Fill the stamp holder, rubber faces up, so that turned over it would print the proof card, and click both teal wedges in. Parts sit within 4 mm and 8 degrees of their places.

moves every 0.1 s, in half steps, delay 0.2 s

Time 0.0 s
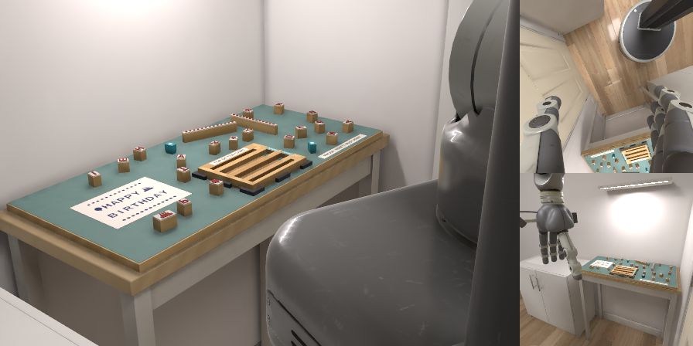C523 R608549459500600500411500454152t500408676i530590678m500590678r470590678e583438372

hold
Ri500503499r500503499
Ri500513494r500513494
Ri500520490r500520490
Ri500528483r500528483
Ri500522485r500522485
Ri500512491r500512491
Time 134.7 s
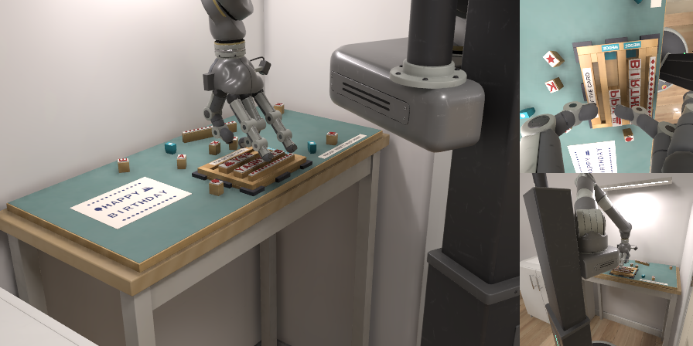C523 R479612557503600495558494419025t500475658i530624657m500523661r470623658e487474491

R405508511498572499500r500504496
R423512508498558501500e473564485
R454514505499536502500r500504496e478554483
R480516502501516502500e486536489
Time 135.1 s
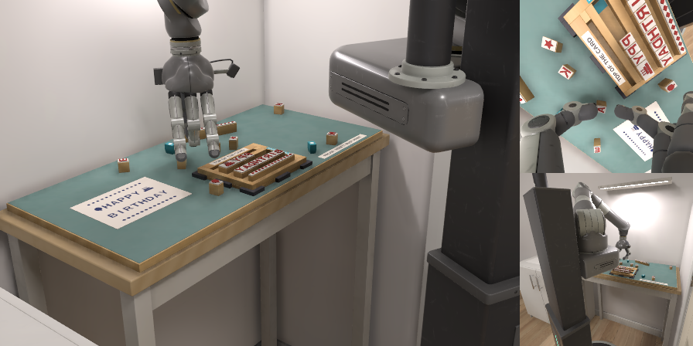C523 R458613559502600492508492401025t500474658i530624657m500523661r470622659e479489486

R494512502e494518495
R501508502
R502504501501500502500
hold
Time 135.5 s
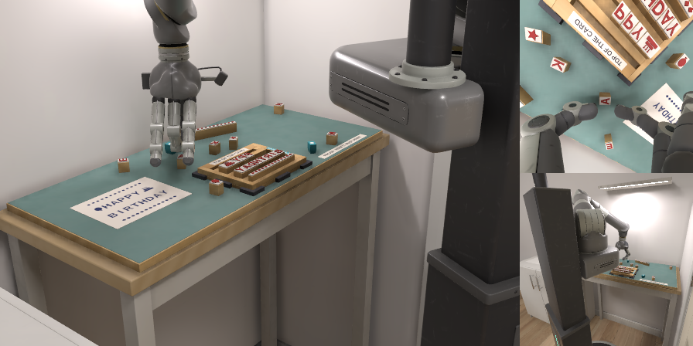C523 R455616560500600492501492400025t500474658i530624657m500523661r470622659e477494484

hold
R500498500
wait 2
R500512500500502500500
R502522499
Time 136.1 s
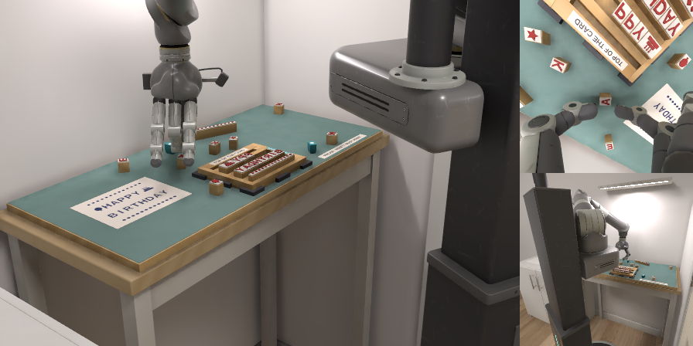C523 R455616559500600492501492400025t500474658i530624657m500523661r470622659e477494484

R502522499
R502516499t500504500m500495499r500502498
R500510500t500505500m500494499
R500506500t500505500
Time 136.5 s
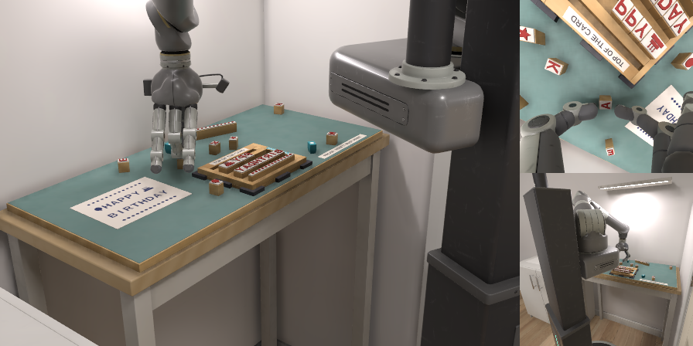C523 R455619559500600492500492400025t500474658i530624657m500523661r470622659e477496485

R500504500t500504500m500495500r500503497
Rt500499500m500500501
Rt500499499i500499501m500497499r500503497
Rt500501498i500495504m500495497r500501499
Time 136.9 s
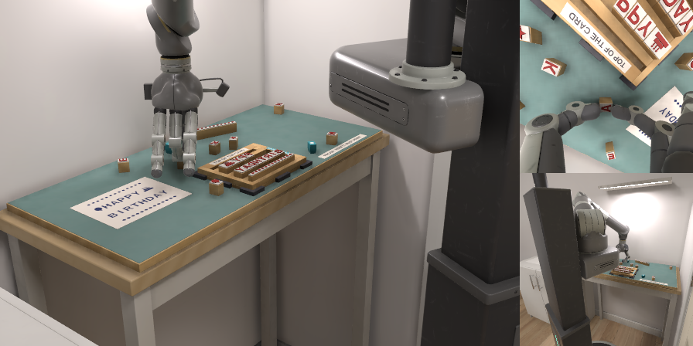C523 R455621559500600492500492400016t500479658i530624657m500518660r470621660e476497485

Ri500493506r500498501
R500498500t500503499i500492506m500496499r500497502
R500494500i500492506r500498501
R500486500i500493505m500496499r500501499
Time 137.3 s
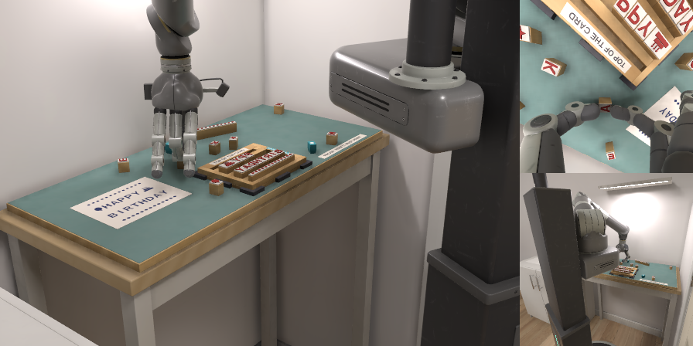C523 R455621559500600492500492400015t500478657i530619662m500516659r470617664e476497485

R502478499t500504499i500492505m500494498r500502499
R513466500498494501500i500492505m500493497r500501499
R528460502498482499500t500505498i500492505m500492496r500499500
R561462503498458499500t500506498i500492505r500497502
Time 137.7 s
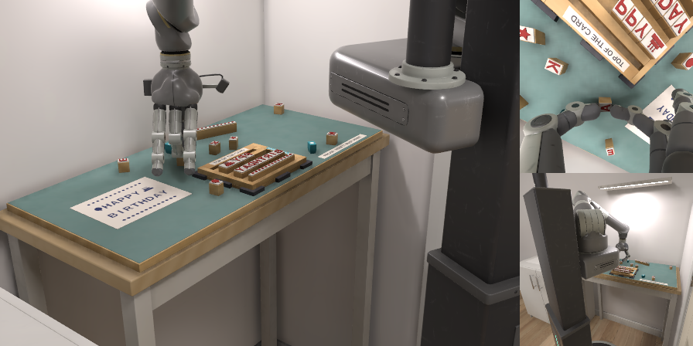C523 R455618559500600492500492400015t500478657i530611667m500516660r470611668e477495485

R594474501498434499500i500492505r500493504
R616486503496420499500i500493504r500492505
R620498502495416497500
R602504501497428497500r500494503
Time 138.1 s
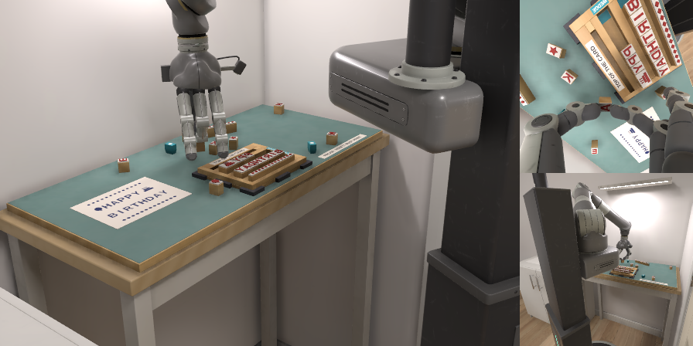C523 R471610560503600491537491408014t500479658i530601674m500516660r470607670e483480490

R577506500499444496500
R544504501499468498500i500498500r500496502
R517504501499488498500r500496502
Ri500498501r500496502
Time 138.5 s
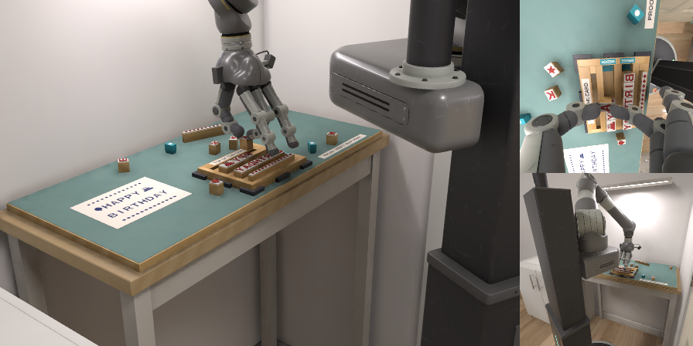C523 R490611560508599492575489434014t500479658i530598675m500516660r470601674e488473495

hold
hold
hold
R500510500498500499500
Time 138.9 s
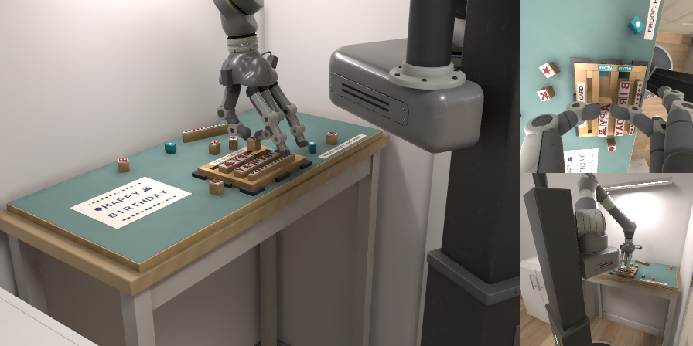C523 R492611560509599493578488439014t500479658i530595676m500516660r470597676e488472496

R499520498497500497500r500498500
R500522500
R500518500
R500510500501500504500
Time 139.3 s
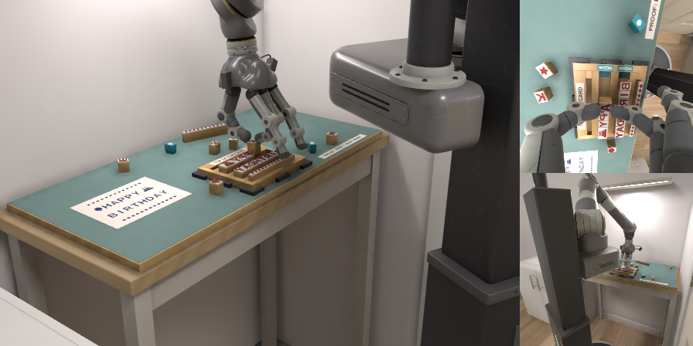C523 R492614560511599491578486439014t500479658i530595677m500516660r470596676e487474497

R500504500504500507500
R501504498507500510500
R500504494510500512500
R501506496
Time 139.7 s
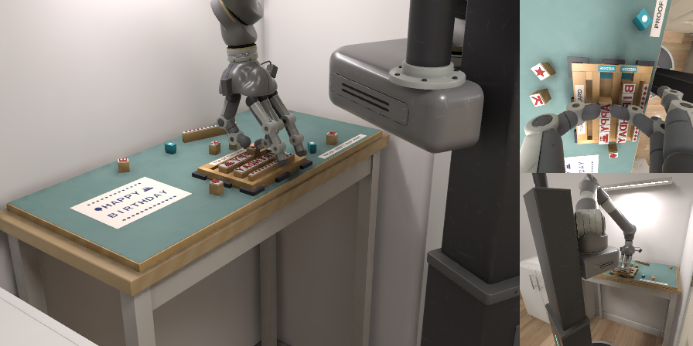C523 R492616560509599493578489439014t500479658i530595677m500516660r470594676e487475498

R499506496503500503500t500504497m500494497
R499506498t500501499m500498499
R500504500t500499500m500501500
Rt500498500m500502500
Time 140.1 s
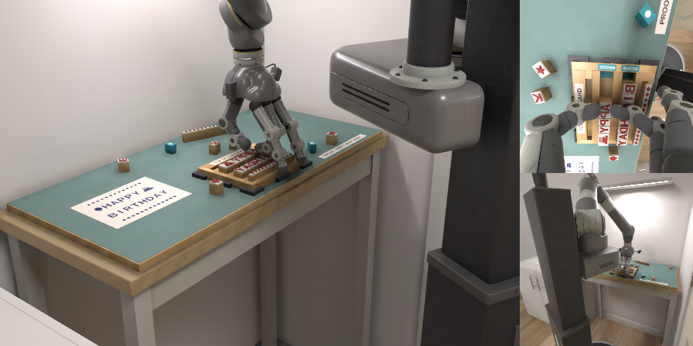C523 R492618559503600497579496438014t500479658i530595677m500516660r470594676e488473498

Rt500497500m500503500
Rt500499500i500511494m500503500r500511495
Ri500517491r500517491
Ri500522486r500521488
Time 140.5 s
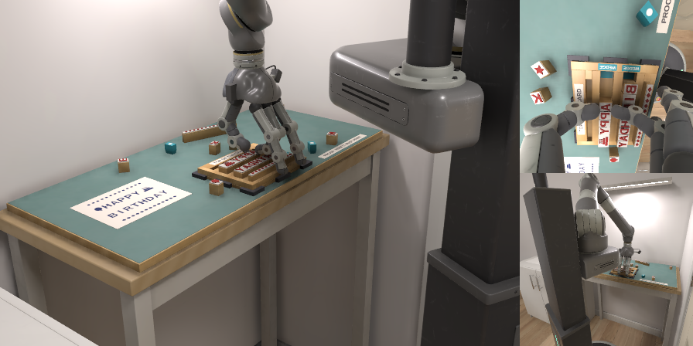C523 R492618559503600497579496438018t500477658i530595676m500518660r470595676e488473498

R500494500i500515489r500518488
R501486502t500497500i500511491m500504500r500513490
R503478510i500509493m500505500r500508493
R505474524501500498500t500497500m500504500r500505496
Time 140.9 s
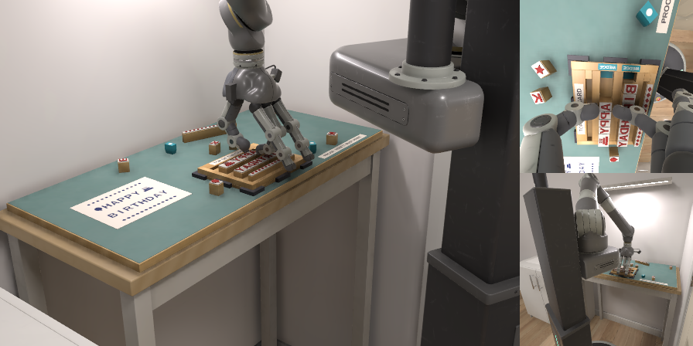C523 R492618559503600497579496438019t500477658i530615664m500520660r470616664e488472498

R510478553503498495500
R514484583507498494500r500501499
R519494607508498493500
R520498617508496491500
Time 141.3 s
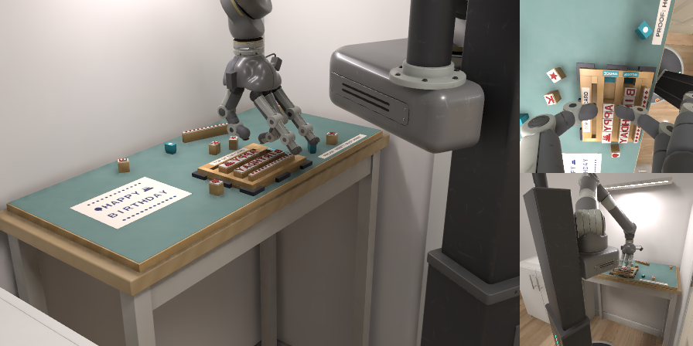C523 R494612568505600499579496439027t500474658i530625657m500524660r470625657e489473501

R521500619508496491500
R519500620510498493500r500503497
R519500620510498493500r500503497
R521500619510496493500
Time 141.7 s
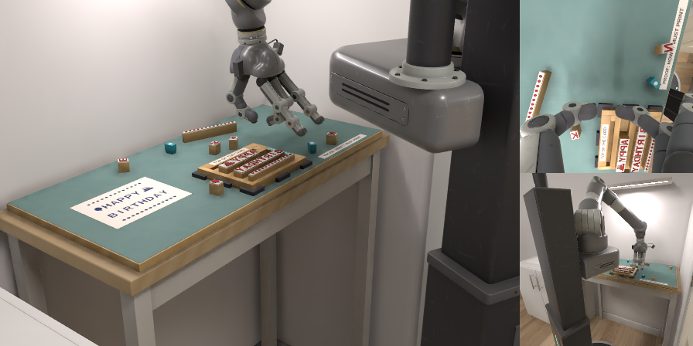C523 R498612590511599504580494440027t500474658i530624657m500524660r470620661e487480511

R521500619510496493500r500503497
R521500619510496493500r500503497
R518500618510496493500r500506494
R518502616510496493500r500507494
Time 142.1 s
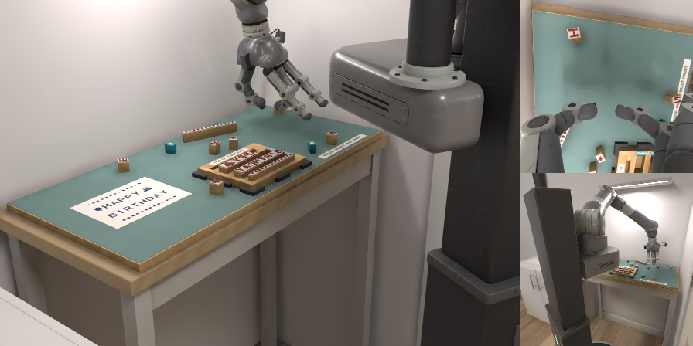C523 R502612616517598511581493442027t500474658i530624657m500524660r470618662e488491526

R516506602511496495500
R514510581510496497500r500504497
R508514550506498498500r500503497
R502516522
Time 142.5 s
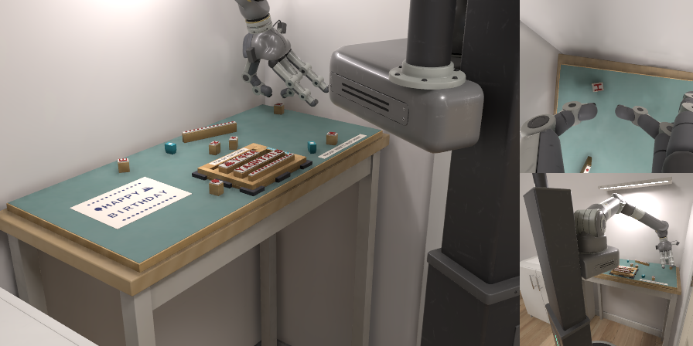C523 R507613641522596517582491444027t500474658i530624657m500524660r470622660e492503540

R498512507
R498506501
hold
hold
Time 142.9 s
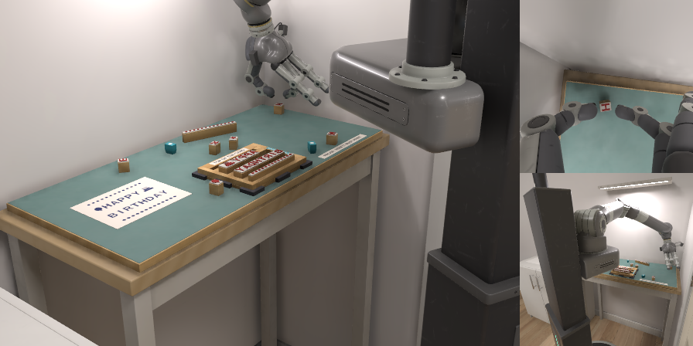C523 R508616648523595520582492444027t500474658i530624657m500524660r470625657e494509545

hold
R499512496502496499500
R500524492502492499500
R500524494
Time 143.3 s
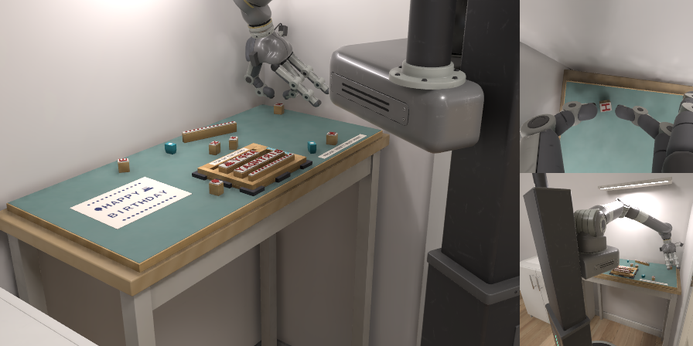C523 R508617648523595521583492445027t500474658i530624657m500524660r470625657e494509544

R501516498t500504500m500496500
R502510499t500505500m500495500
R500506500m500495500
R500504500t500504500m500495500
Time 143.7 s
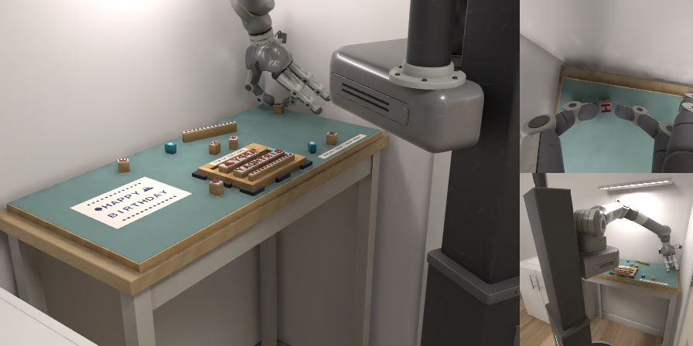C523 R508621647522595521584492447024t500475658i530624657m500523660r470625657e494510544

Rt500503500m500495500
Rt500499499m500499499
Rt500500498i500498501m500496497r500497503
Rt500502497i500494505m500494496r500493506
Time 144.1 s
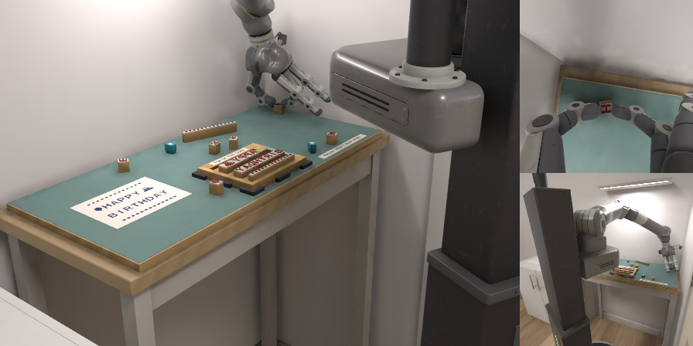C523 R508621647522595521584492447017t500478659i530624657m500519661r470625657e494511544

R500498500t500502499i500493506m500496498r500493506
R500494500t500503499i500492506r500492506
R500486500i500492506m500497500r500493506
R499476498t500503499m500496499r500492506
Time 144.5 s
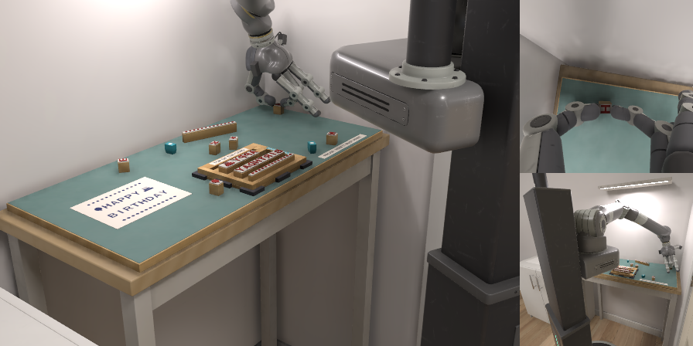C523 R508621647522595521584492447015t500478657i530619662m500517659r470619662e494510544

R499464490t500504499i500492505m500494498r500492505
R498458478i500492505m500493497r500495503
R493462448500502500500t500505498i500492505r500494504e476462453
R488472418498504499500i500492505r500492505
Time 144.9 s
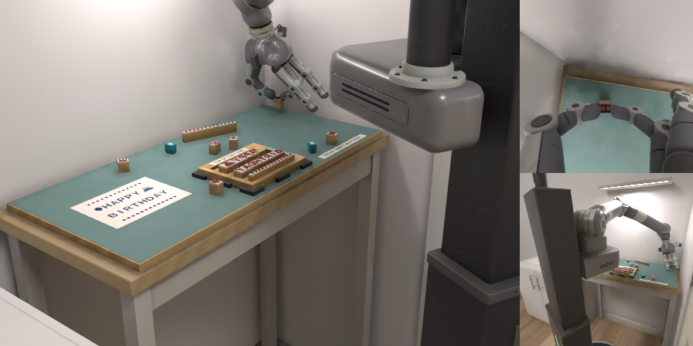C523 R507615646522595522584492447015t500479657i530609669m500517660r470609669e493507543

R483486394i500493504m500493497
R483496386499504498500r500496502
R484500382499506496500i500497501r500498501
R484500382497506497500i500497501m500492497r500498501
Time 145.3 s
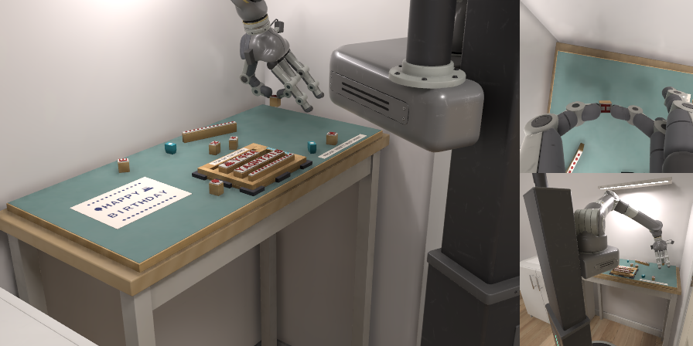C523 R504610624523595521583492445014t500479658i530600674m500517660r470601674e485495524

R482500382
R482500384497504497500i500497501r500498501
R484500382497506497500
R482502382
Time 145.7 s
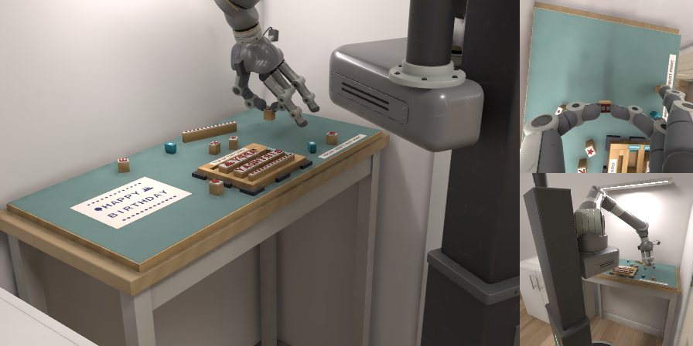C523 R501610601524595519582491443014t500479658i530597675m500517660r470600675e482490508

R482502384498504499500
R484502390497504497500
R488504410497504497500
R489506436498504499500
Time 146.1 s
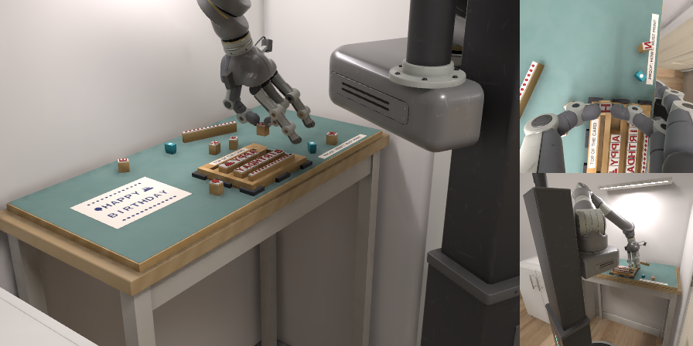C523 R497610575526595518580490440014t500479658i530595676m500517660r470599675e481485487

R494506466
R499504488
hold
hold
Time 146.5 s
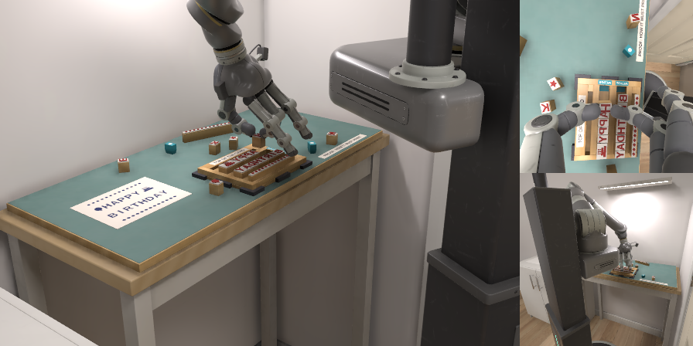C523 R495611563527595517578489439014t500479658i530595676m500517660r470599675e482485474

hold
R499512502495504491500
R497522503491506484500
R497524503494504487500
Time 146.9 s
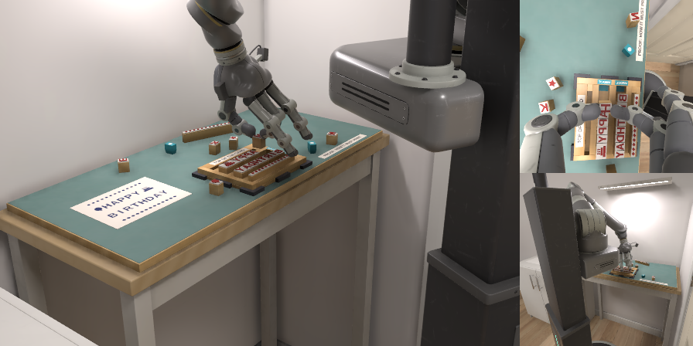C523 R495611563528595516578487439014t500479658i530595676m500517660r470599675e481485474

R500518500499502496500
R503510497503502503500
R499504498504500507500
R499504498507498510500
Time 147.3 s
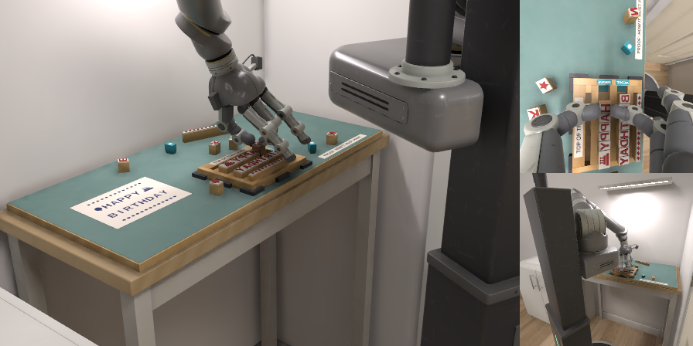C523 R495616563535593512575480437014t500479658i530595676m500517660r470599675e478493476

R501504496509500510500
R501504496506500507500t500503499m500494497r500499500
R499506496503500503500t500502499i500501500m500497498
R499506498501500502500t500501500m500499500r500501500
